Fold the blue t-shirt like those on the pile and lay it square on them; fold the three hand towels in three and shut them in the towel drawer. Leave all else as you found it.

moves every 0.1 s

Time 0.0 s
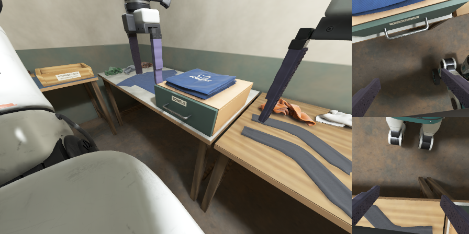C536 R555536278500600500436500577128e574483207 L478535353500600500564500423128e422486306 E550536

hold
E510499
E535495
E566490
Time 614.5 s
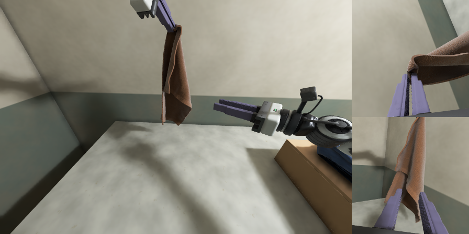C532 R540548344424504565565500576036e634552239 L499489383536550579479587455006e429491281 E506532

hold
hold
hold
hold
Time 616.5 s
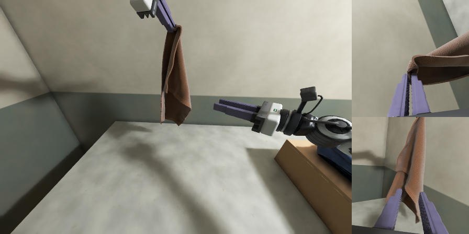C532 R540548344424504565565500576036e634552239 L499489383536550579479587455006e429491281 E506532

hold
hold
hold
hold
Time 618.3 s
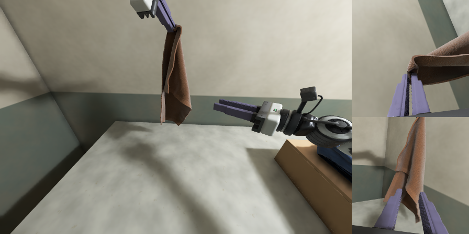C532 R540548344424504565565500576036e634552239 L499489383536550579479587455006e429491281 E506532

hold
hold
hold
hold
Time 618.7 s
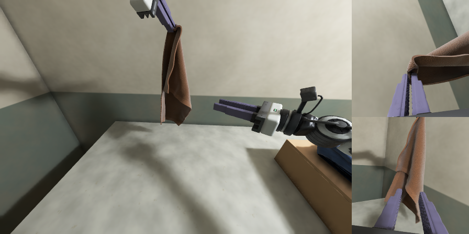C532 R540548344424504565565500576036e634552239 L499489383536550579479587455006e429491281 E506532

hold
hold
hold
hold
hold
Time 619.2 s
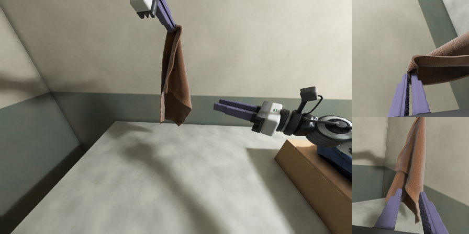C532 R540548344424504565565500576036e634552239 L499489383536550579479587455006e429491281 E506532

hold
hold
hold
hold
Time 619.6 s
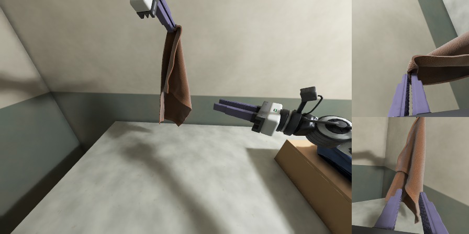C532 R540548344424504565565500576036e634552239 L499489383536550579479587455006e429491281 E506532

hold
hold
R493497500500501500497
R486495500499503499500
R484494499499504499500 L499500500
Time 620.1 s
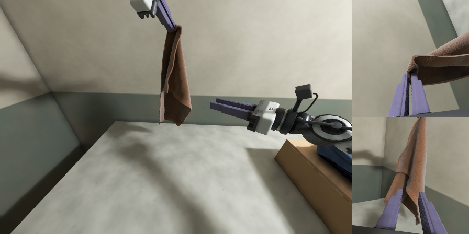C532 R536546344426505567568500574033e634547241 L499489383536550579479587455006e429491281 E506532

R484493499499503499500
R485494499499503499500
R485494500499504499500
R481493501498506498500
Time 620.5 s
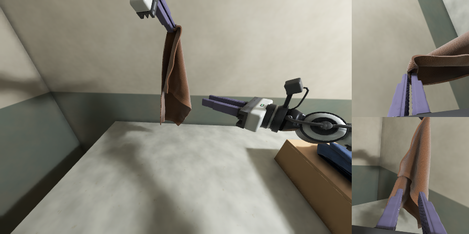C532 R528543344430506571571501570033e630529244 L499489383536550579479587455006e429491281 E506532

R476493502497507497497e471441515
R473494503497508497500e466446516
R473495503498508498500e463455517
R474496504498508498500e464467517
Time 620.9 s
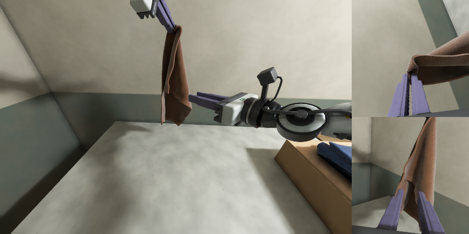C532 R517541345439511579579500561030e616505252 L499489383536550579479587455006e429491281 E506532

R473498506498507498500e464474517
R473498510498507498500
R474498515498507499500
R475498519498507499500
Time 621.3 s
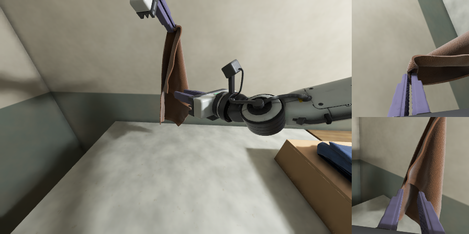C532 R505540351448515584585500552030e599494259 L499489383536550579479587455006e429491281 E506532

R476498521499507499500
R481499518499506499500
R487500513499504500500
R494499507
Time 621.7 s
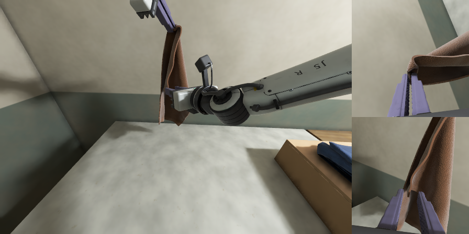C532 R497539358455517588589500546030e583490264 L499489383536550579479587455006e429491281 E506532

R498500502
hold
hold
hold
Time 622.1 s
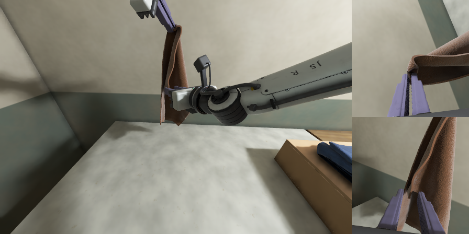C532 R497539358455517588589500546030e582490264 L499489383536550579479587455006e429491281 E506532

hold
hold
hold
hold
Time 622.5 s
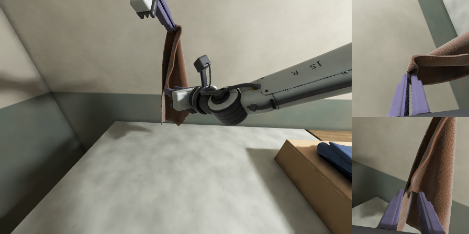C532 R497539358455517588589500546030e582490264 L499489383536550579479587455006e429491281 E506532

hold
hold
hold
hold
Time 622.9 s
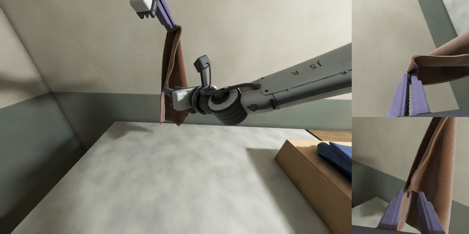C532 R497539358455517588589500546030e582490264 L499489383536550579479587455006e429491281 E506532

hold
hold
hold
hold
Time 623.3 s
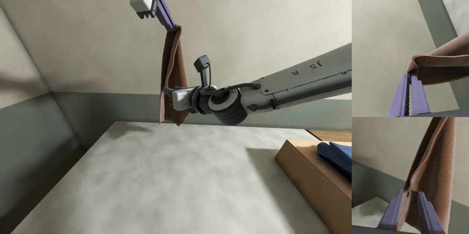C532 R497539358455517588589500546030e582490264 L499489383536550579479587455006e429491281 E506532

R498501504500500499497
R496502508
R494503512
R492503516
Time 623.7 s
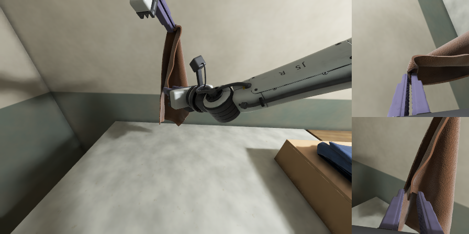C532 R495540362455517588589500546027e580491266 L499489383536550579479587455006e429491281 E506532

R491503517
R492503516
R493503512
R495501509
